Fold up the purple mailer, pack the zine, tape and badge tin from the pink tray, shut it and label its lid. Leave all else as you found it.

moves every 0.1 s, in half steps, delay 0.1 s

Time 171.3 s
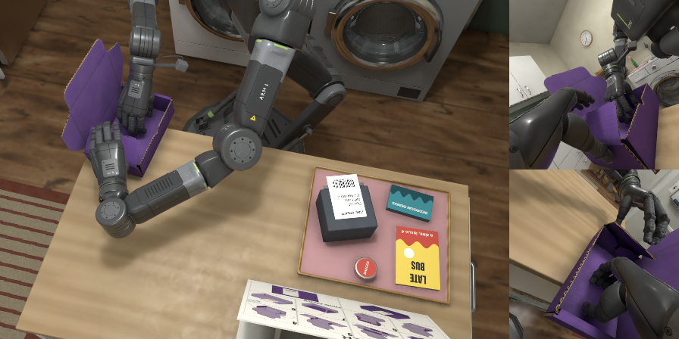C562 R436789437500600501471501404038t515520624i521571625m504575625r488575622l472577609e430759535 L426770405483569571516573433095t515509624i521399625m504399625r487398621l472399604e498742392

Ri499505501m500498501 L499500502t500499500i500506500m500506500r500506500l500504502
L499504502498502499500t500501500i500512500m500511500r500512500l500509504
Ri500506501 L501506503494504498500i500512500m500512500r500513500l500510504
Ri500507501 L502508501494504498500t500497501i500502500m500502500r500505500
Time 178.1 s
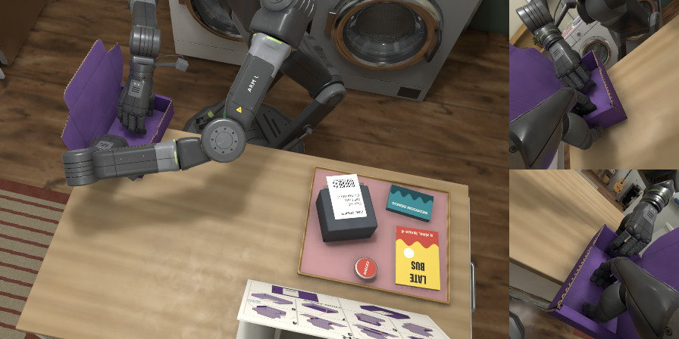C562 R437788438501600502471502404041t515520624i521576626m503574625r488575622l472577609e430759535 L425785402500600507482507402014t516466622i521438624m504436625r488434621l473435609e490734390

hold
Rm501501500 Lt502478491i499514495m501509497r500503500
Ri500489498
Rm500499500
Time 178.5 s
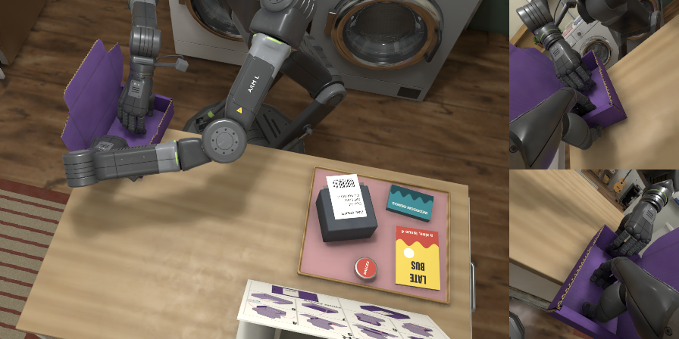C562 R437788438501600502471502404041t515520624i521576626m504575625r488575622l472577609e430759535 L425786402500600507482507402011t516465622i521440624m504437624r488435621l473436609e490734390

Ri500488498 Lr501503499
hold
Ri500495500
Ri500500501
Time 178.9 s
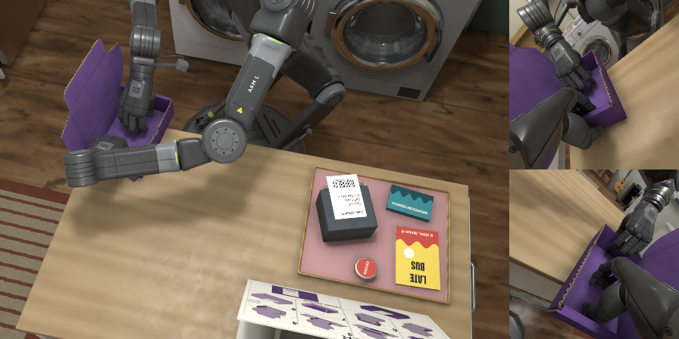C562 R437789438500600502471502404036t515520624i521566624m504577624r488575622l472577609e430759535 L425786402500600507482507402011t516465622i521440624m504438624r488436621l473436609e490734390

Ri499503501m501496502
Ri499505501
Ri499507501 Lt502476491i500515495m500510497r500503499l500504500
Ri500509501m500495502
